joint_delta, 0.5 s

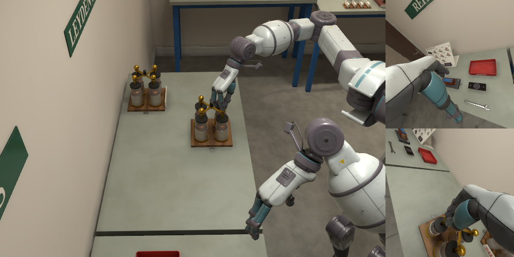R joints 117 126 -83 123 97 -55 -4, 386 -652 206, 0 0 -100, 100 1 0, 0, tips 21 46 153, 30 67 155, 6 67 155. L joints 113 16 -49 97 47 -113 55, 777 -31 402, 0 0 -100, -100 0 0, 119, tips 22 14 152, 30 -130 154, 6 -130 154. Torso joints 384. Base. Camera 1322 352 1243, -46 -60 -65, -79 62 -1

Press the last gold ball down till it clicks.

R496500479500491522497500t501510497i500493498m500496499 L501498499497499501500500 B500500500
